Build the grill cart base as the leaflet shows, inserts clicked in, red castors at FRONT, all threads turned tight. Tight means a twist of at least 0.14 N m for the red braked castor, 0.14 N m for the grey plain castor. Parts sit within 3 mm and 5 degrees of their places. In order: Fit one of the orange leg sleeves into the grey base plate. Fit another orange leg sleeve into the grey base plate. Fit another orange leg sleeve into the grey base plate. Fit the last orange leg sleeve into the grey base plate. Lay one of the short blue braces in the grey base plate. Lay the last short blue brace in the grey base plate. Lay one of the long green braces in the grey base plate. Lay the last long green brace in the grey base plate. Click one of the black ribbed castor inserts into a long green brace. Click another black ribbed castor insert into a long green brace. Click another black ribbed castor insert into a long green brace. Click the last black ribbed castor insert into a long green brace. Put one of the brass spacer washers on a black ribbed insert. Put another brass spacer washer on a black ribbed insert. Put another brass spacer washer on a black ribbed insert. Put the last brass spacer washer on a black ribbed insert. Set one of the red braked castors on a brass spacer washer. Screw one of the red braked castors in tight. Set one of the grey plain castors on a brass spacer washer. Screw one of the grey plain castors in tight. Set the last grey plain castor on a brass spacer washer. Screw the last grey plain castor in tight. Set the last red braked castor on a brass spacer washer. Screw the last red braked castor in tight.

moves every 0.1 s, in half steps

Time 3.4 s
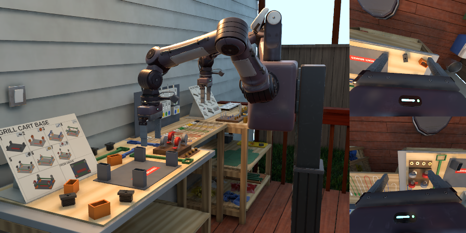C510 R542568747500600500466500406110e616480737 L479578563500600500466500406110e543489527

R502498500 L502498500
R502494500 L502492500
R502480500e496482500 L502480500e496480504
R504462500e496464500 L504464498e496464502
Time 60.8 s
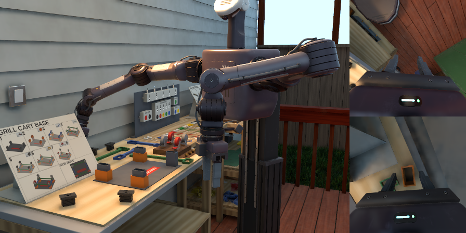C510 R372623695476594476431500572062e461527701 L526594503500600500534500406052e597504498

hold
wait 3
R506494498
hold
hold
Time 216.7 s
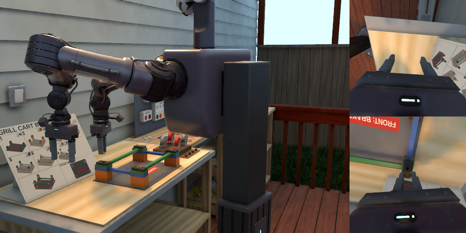C510 R421607630500600500481500402020e492515640 L401594560500600500411500545070e417501491

hold
R506498500
hold
hold
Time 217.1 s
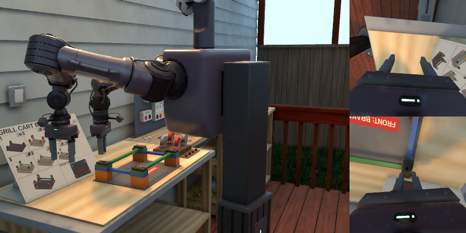C510 R421607630500600500481500402020e492515640 L401594560500600500411500545070e417501491

hold
hold
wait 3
R506500502
R508500505
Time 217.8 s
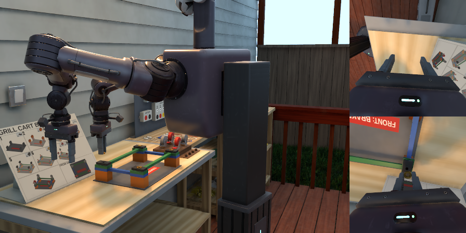C510 R422607630500600500481500402020e493515640 L401594560500600500411500545070e417501491

hold
hold
R504498498
hold
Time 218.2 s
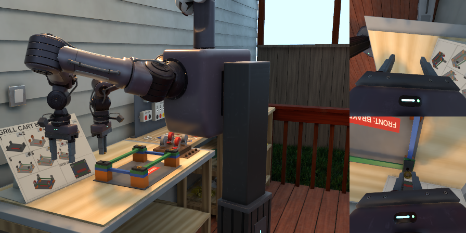C510 R422607630500600500481500402020e493515640 L401594560500600500411500545070e417501491

hold
hold
R504512500
R504526500
R504532500
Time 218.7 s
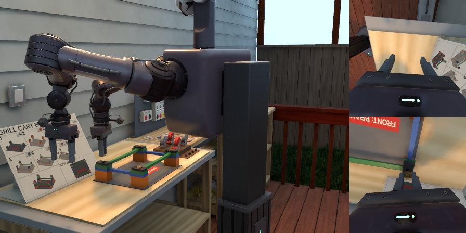C510 R422610630500600500481500402020e492517640 L401594560500600500411500545070e417501491

R504530500500500500500
R504524500
R504514500
hold
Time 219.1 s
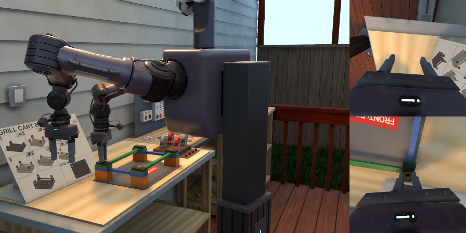C510 R422616630500600500481500402020e492520639 L401594560500600500411500545070e417501491

hold
hold
R504502500
R504504502500500500515
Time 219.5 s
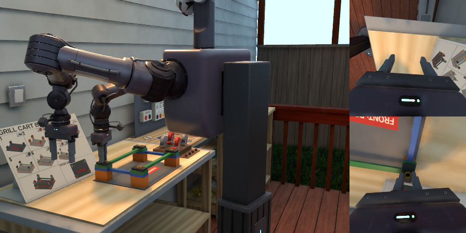C510 R422616630500600500481500402020e492520639 L401594560500600500411500545070e417501491

hold
hold
hold
hold
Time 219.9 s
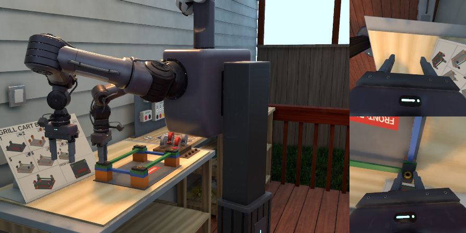C510 R422617630500600500481500402035e492521639 L401594560500600500411500545070e417501491

hold
hold
hold
R510474505500498500518
R517454515500494500500
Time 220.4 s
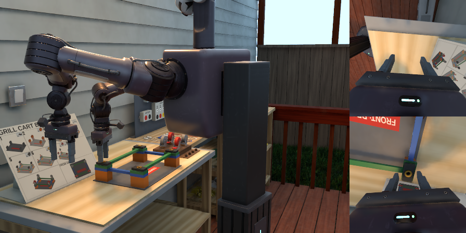C510 R422614631500600500481500402049e492519640 L401594560500600500411500545070e417501491

R539462543500484500500
R562482568500474500500e544470559
R571492583500470500500
R572498585500468500500
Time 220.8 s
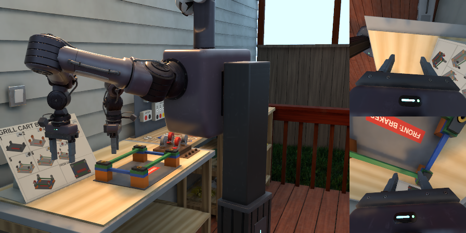C510 R435609646500600500502500400053e502512653 L401594560500600500411500545070e417501491

R573500583500468500500
R571498581500468500500
R571498581498468500500e556480538
R571498581500468500500
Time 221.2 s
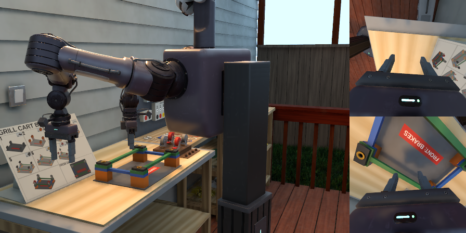C510 R450609665500600500527500404053e517508664 L401594560500600500411500545070e417501491

R571498583500468500500
R571500583500468498500e552506528
R571498583500468500500e556516528
R571498583500468500500e555514524
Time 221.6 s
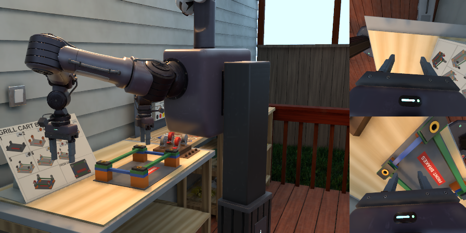C510 R463609681500600500547500412053e531507671 L401594560500600500411500545070e417501491

R571498583500468500500e553514520
R571498581500468500500e545514515
R571498583500468500500
R571500581502466500500e532512508
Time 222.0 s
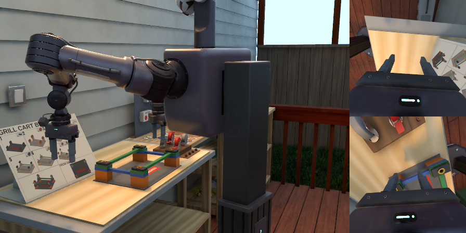C510 R481609703500600500570500428053e543509675 L402594560500600500411500545070e417500491

R569498581502466500500
R569498581500468500500
R567498581500468500500e508514503
R563500574500470500500e502518502
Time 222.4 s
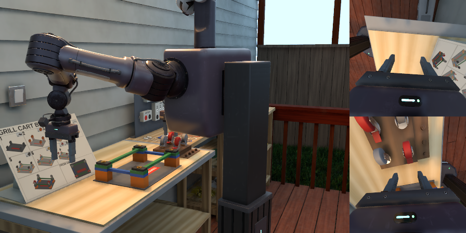C510 R496609721500600499585500447053e549511676 L402594560500600500411500545070e417501491

R547504551500478500500e496518502
R528504532502486500500e494518502
R517504515
R510502505502498500500
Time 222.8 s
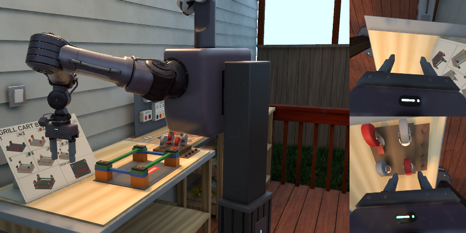C510 R502610728500600500589500455053e550514677 L402594560500600500411500545070e417500491

R504500500500498500500
hold
R500498496
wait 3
R500498496
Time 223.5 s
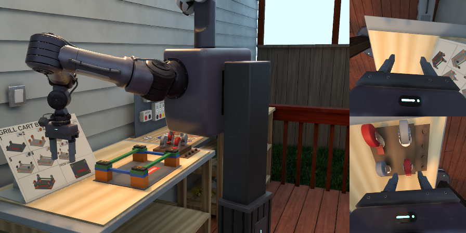C510 R502611728500600500590500456053e550515677 L402594560500600500411500545070e417500491

R498498494
hold
hold
hold
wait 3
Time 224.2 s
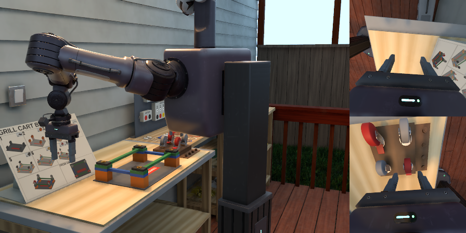C510 R501611728500600500590500456053e550514677 L402594560500600500411500545070e417500491

R502516496502504500500
R502536496502508498500
R504554498500506498500
R502560498
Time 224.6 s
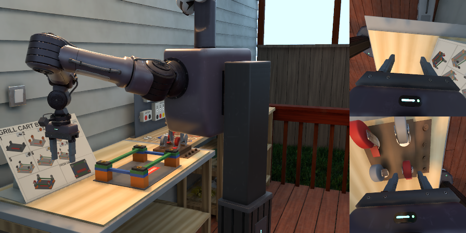C510 R502620728501600500588499453053e548519677 L402594560500600500411500545070e417500491

R502548498
R500528498500500502471
R500512496
R502506494
